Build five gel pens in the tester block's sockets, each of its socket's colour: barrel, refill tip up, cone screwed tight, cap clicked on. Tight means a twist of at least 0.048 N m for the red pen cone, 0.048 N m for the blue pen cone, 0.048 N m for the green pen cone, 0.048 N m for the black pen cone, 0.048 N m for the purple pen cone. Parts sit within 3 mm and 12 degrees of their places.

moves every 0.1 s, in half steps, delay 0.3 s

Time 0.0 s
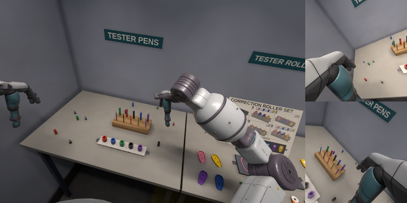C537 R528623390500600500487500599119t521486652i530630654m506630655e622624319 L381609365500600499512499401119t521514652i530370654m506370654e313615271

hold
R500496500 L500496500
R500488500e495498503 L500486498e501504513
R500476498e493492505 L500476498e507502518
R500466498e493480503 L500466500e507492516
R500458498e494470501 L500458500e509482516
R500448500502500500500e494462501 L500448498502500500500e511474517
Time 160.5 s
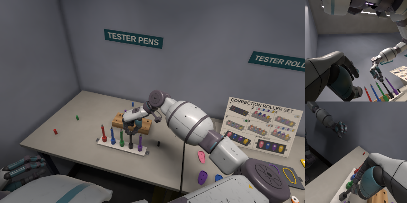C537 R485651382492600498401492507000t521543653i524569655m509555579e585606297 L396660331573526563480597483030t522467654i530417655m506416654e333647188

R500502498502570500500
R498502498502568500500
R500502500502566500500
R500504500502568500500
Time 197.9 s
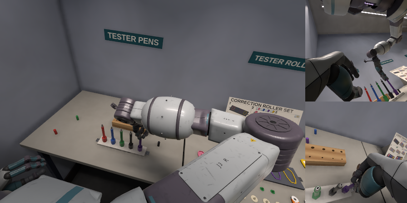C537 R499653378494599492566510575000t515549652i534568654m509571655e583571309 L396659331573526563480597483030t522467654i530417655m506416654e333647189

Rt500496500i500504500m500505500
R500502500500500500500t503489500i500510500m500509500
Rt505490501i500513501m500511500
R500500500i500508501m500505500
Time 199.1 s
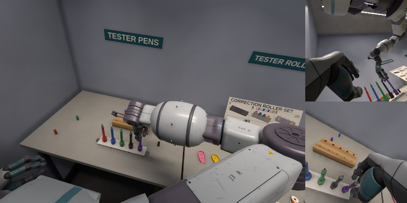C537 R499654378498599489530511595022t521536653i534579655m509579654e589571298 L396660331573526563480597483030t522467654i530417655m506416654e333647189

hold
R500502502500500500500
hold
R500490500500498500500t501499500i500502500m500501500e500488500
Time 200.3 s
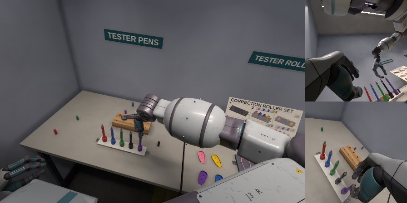C537 R498645378504599489467511594025t522536653i534581655m509581654e592565288 L396659331573526563480597483030t522467654i530417655m506416654e333647188

R493494503500430502500
R493494503500428502500e493516525
R493498503498426502500
R491498502498424500500
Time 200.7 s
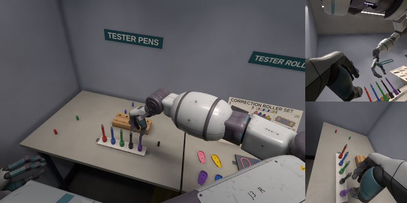C537 R496643378508599493424511564025t522536653i534581655m509581654e591563289 L396659331573526563480597483030t522467654i530417655m506416654e333647188

R491496502498418500500
R490496500498408500500e472512568
R489498502498402502500e463508578
R489498504498402500500e456508585
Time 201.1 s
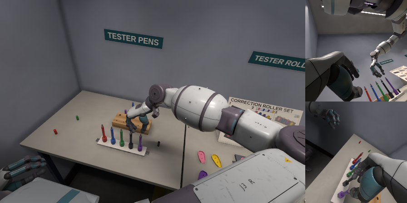C537 R495642379511599499401511511025t522536653i534581655m509581654e588568298 L396660331573526563480597483030t522467654i530417655m506416654e333647188

R489498504498402500500e452506584
R489498502498402498500e448500581
R489498502498402498500e447496577
R489498502498402498500e446496573
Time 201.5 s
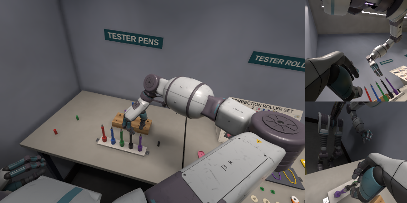C537 R493642380507599507419510442025t522536653i534581655m509581654e580570314 L396660331573526563480597483030t522467654i530417655m506416654e333647188

R487498503498404498500e448492565
R487498505499404496500e449490559
R484504507499404496500e453488551
R482510507498404498500e449466549
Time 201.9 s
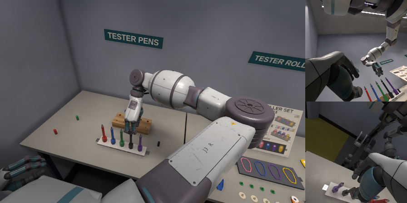C537 R490641380500599511479511403025t522536653i534581655m509581654e570569328 L396659331573526563480597483030t522467654i530417655m506416654e333647188

R484520507500420498500e457468538
R489538502501452496500e472496525
R496548501500478498500e485516515
R500546502
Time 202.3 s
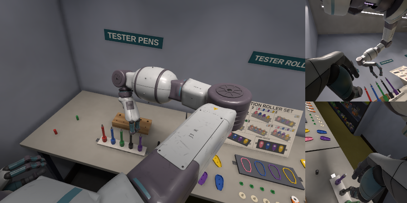C537 R487643382494599509544511411025t522536653i534581655m509581654e561564338 L396660331573526563480597483030t522467654i530417655m506416654e333647188

R500534500
R500516498
hold
hold
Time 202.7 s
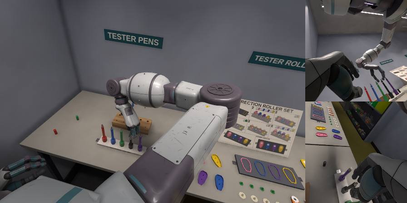C537 R486653382494599508553510416025t522536653i534581655m509581654e559568340 L396660331573526563480597483030t522467654i530417655m506416654e333647188

hold
R498502502t500503500i500496500m500497500
R497502504t500505500i500494500m500495500
Ri500494500
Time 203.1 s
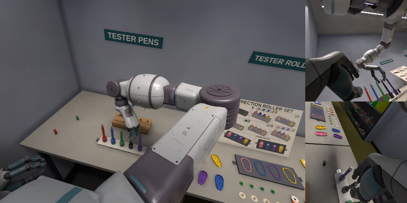C537 R486653382494599509553511416025t522536653i534581655m509581654e559568340 L396660331573526563480597483030t522467654i530417655m506416654e333647188

R498500500t500504500i500494500m500495500
Rt500504500i500494500m500495500
Rt500504500i500494500m500495500
Rt499504500i500494500m500495500
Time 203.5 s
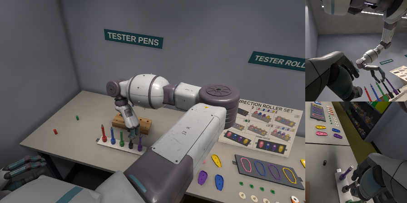C537 R486653382494599509553511416014t522540653i534574655m509576654e558568340 L396660331573526563480597483030t522467654i530417655m506416654e333647188

Rt499504500i500494499m500495500
R500500500500504500500t500501500i499498499m500499500
R500500500500524500500t501507498i499497499m500498499
R500502500500548500500t501513496i498494498m500495497e510506492
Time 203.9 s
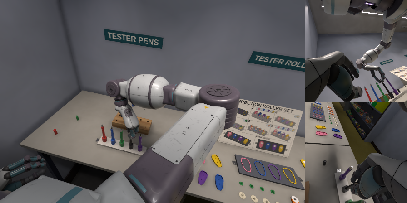C537 R485653382494599509553511416005t521544654i534568655m509570655e558568340 L396660331573526563480597483030t522467654i530417655m506416654e333647188

R502502500500578500500t502517494i498491497m499492496
R502500500500600500500t502515495e533512470
R504502501500610500500t502516495i498492497m499491496
R504500501500612502500t502515495i498492497e552510445
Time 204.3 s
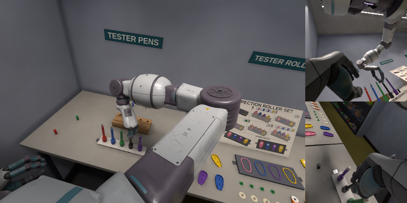C537 R486653382498599511520511403002t521546653i534566655m509570655e561570338 L396660331573526563480597483030t522467654i530417655m506416654e333647188

R502500498500614502500
R502502498502614502500e561502425
R502502498502614502500
R502500500502610502500e556490418
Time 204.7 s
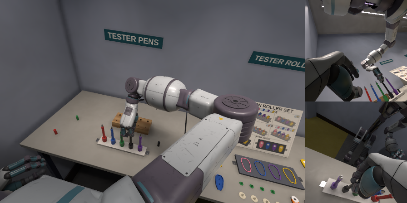C537 R486653382508599508441511420000t522547653i534566655m508570654e571572328 L396660331573526563480597483030t522467654i530417655m506416654e333647188

R502500498502602502500
R502500498502592502500e539478432
R500500500504582503500
R500500500504572501500
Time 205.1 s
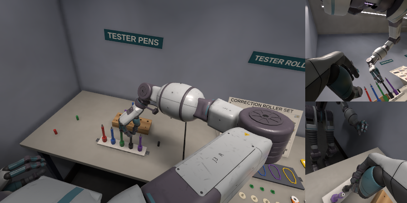C537 R487653382512599500401512489000t522547653i534566655m508570654e581570312 L396659331573526563480597483030t522467654i530417655m506416654e333647188

R500500498502566500500e513472468
R500500498502564500500
R498500500504564501500e508494479
R498500500502562500500
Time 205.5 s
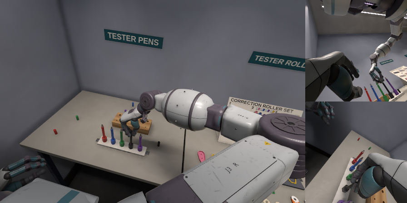C537 R487653381510599494411512545000t522547653i534566655m508570654e586564303 L396659331573526563480597483030t522467654i530417655m506416654e333647188

R500500498502562500500
R500500500502564500500
R498500500502570498500
R498500500502574498500e491512523
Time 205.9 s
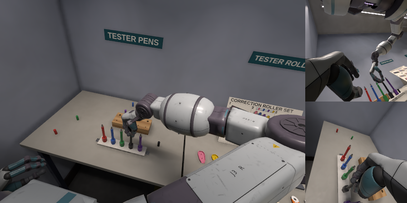C537 R486653381506599490442511581000t522547653i534566655m508570655e587564300 L396660331573526563480597483030t522467654i530417655m506416654e333647188

R498500502502578498500
R498500502500584498500e472508555
R498500502500592498500
R498500502500598498500e450504584
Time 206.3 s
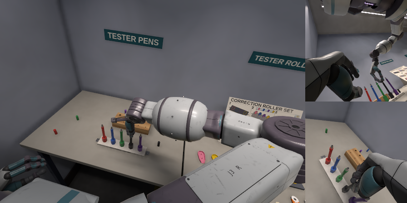C537 R486653381500599489493511599000t521547653i534566655m508570655e585567305 L396659331573526563480597483030t522467654i530417655m506416654e333647188

R498500500498602498500
R498500500499590496500e447508579
R498500502499568496500i498492497m500492496
R498500500498540498500t501510496i498496498m500495497
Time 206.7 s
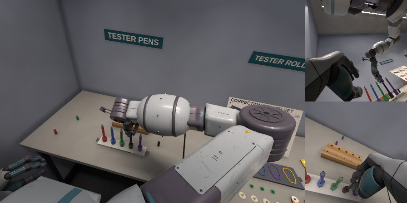C537 R486653381492599492561512578000t521547653i534566655m508570655e576569320 L396660331573526563480597483030t522467654i530417655m506416654e333647188

R498500498498514498500t500500499i500505500m500502499
R500500498t500491501i501511500m500508500
Rt500490501i501511500m500508500
Rt500490501i499510500m501507500
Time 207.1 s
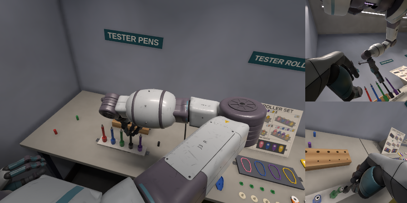C537 R485653381490599495583511554002t521547652i534568655m509571654e571571328 L396660331573526563480597483030t522467654i530417655m506416654e333647188

Rt500496500i499505500m500503500
Ri499501500
hold
hold
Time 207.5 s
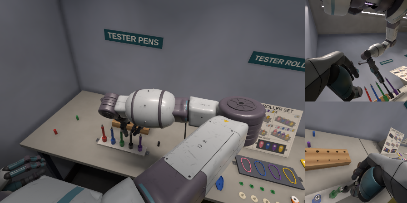C537 R485653381491599494583511554023t521536653i534580654m509580654e570571328 L396660331573526563480597483030t522467654i530417655m506416654e333647188

hold
R500498500500482500500
R500498500500458500500e523486470
R500496498500428500500
R502492498500406502500e553482421
R505494497500400502500e557486412
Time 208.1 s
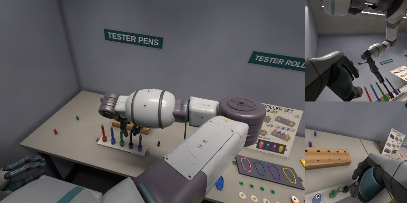C537 R485653381492599493578511562023t521537653i533579655m509580654e572570325 L396660331573526563480597483030t522467654i530417655m506416654e333647188

R502492498502402502500
R502494500502406502500e540494425
R502492502502414502500
R502494502499422504500
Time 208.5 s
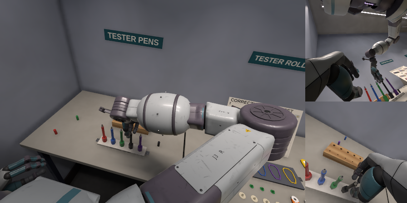C537 R486652381499599489521511597023t521536653i533579655m509580654e583567309 L396660331573526563480597483030t522467654i530417655m506416654e333647188

R500500500499428504500e509480475
R502496500502432502500
R502496500500436502500e499480496
R502496502498438502500
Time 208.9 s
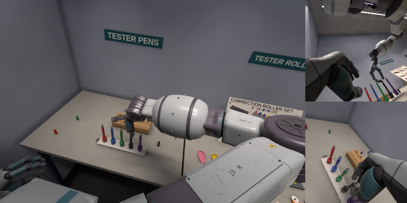C537 R486651381505599490460512591023t521536653i533579655m509580654e587563301 L396660331573526563480597483030t522467654i530417655m506416654e333647188

R499498504500436502500e493492513
R500502502500436502500
R502498502498436502500e494514521
R500498500498434502500
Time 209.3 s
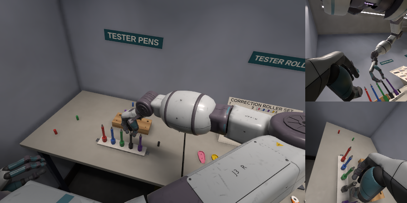C537 R487650381509599494422511561023t521536653i533579655m509580654e586561301 L396659331573526563480597483030t522467654i530417655m506416654e333647188

R498500500498424500500e484524539
R500500502498416500500
R499502504498408500500e464520564
R498504502498396500500
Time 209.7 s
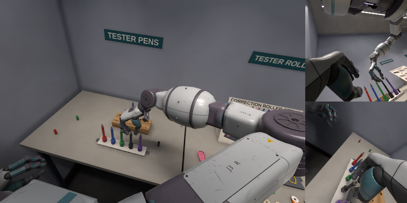C537 R487650381510599499402510516023t521536653i533579655m509580654e584565307 L396660331573526563480597483030t522467654i530417655m506416654e333647188

R496502501498388500500e444508582
R498506502496388497500
R498504502498388498500e437498577
R498506502498386498500
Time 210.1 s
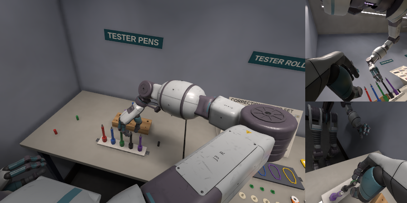C537 R487651382508599507417510446023t521536653i533579655m509580654e575569322 L396660331573526563480597483030t522467654i530417655m506416654e333647188

R498504502499386496500e442490562
R498508500501388496500e449484551
R498506500501402496500t500504500i500497500m500497500e462484535
R498502500501424496500t500505500i500495500m500496500
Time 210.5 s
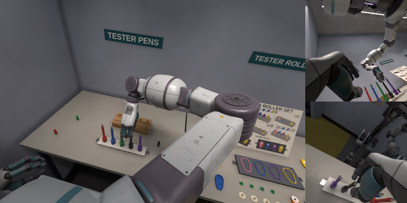C537 R486652382499599510486510401023t521536653i533579655m509580654e563569335 L396660331573526563480597483030t522467654i530417655m506416654e333647188

R500502500500454498500i500495500m500495500
R500500500500482498500t500504500i500495500m500495500
R500500500t500504500i500495500m500495500
Rt500504500i500495500m500495500
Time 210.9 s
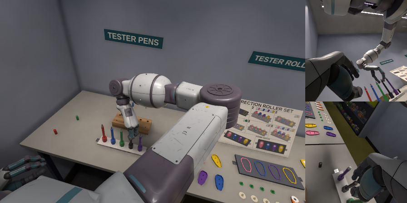C537 R485653382494599509550511414016t521540653i534576655m509577654e558567340 L396660331573526563480597483030t522467654i530417655m506416654e333647188

Rt500504500i500495500m500495500
Rt500499500i500494500m501500500
Rt500502499i500499499m500499499
R500502500500514500500t501508497i499497498m500496498
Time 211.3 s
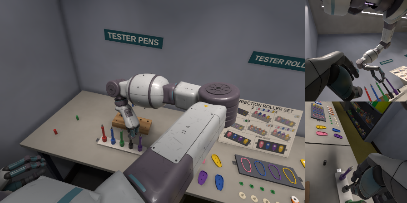C537 R486653382494599509553511416006t522544653i534570655m509571655e558567340 L396660331573526563480597483030t522467654i530417655m506416654e333647188

R500502500500538500500t501514495i498496497m499493497e505502495
R502500500500568500500t501511497m500495498
R502500500500594500500t501510497m500495498e530512474
R504502501500608500500t501511497i499494498m500494497
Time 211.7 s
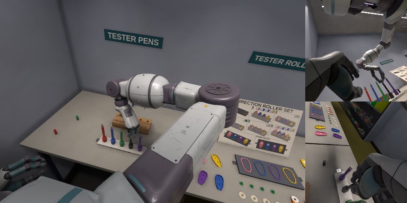C537 R485654382495599509546510412003t522545653i534568654m509570654e558567340 L396660331573526563480597483030t522467654i530417655m506416654e333647188

R504500501500612500500t502513496i499493498m499493497e549510449
R504500499500614502500t502514496e556504438
R504500499502614502500
R502502498502614502500i498492498e559502424
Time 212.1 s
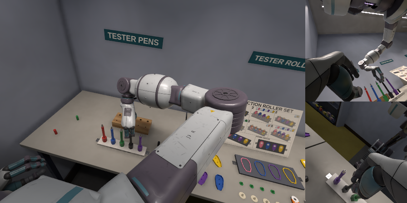C537 R486653382503599510477511403002t521546652i533568654m509570654e566570333 L396660331573526563480597483030t522467654i530417655m506416654e333647188

R502500498502612502500
R502500498502604502500e551486421
R502502498502594502500
R500502500504586503500e528476445
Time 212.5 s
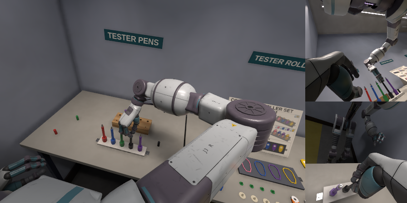C537 R487653382511599504412511454001t522548652i534568655m508570654e578569317 L396659331573526563480597483030t522467654i530417655m506416654e333647188

R500502500504576503500
R502500498502568502500
R502502498502564500500t501515495i498492497m500492497e510476473
R500502500502562500500
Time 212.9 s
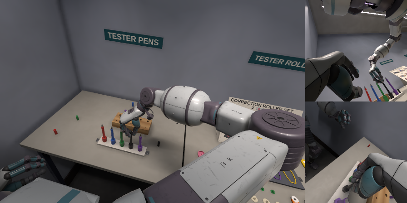C537 R487653382511599497403511521001t522548652i534568655m508569654e584564306 L396659331573526563480597483030t522467654i530417655m506416654e333647189

R498500500502562500500e508498483
R500500500502562500500
R500502498502562498500
R500502500502564498500
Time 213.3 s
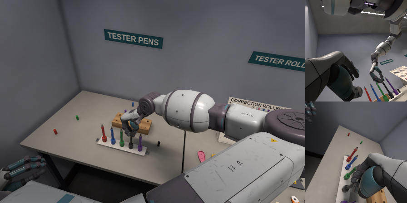C537 R486653381508599492424511564001t521548652i533568655m509569655e586561301 L396660331573526563480597483030t522467654i530417655m506416654e333647188

R498500500502570500500e495512513
R498500500500572500500
R498500502500578498500
R498502502500586498500e469510559
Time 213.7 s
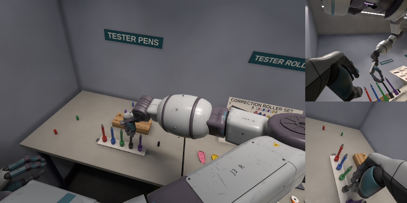C537 R486653381503599490463511592001t521548652i533568655m509569655e586563302 L396660331573526563480597483030t522467654i530417655m506416654e333647188

R498500500500594498500e456502575
R498500502501600496500
R498500502499600496500e443508588
R498500502498584498500
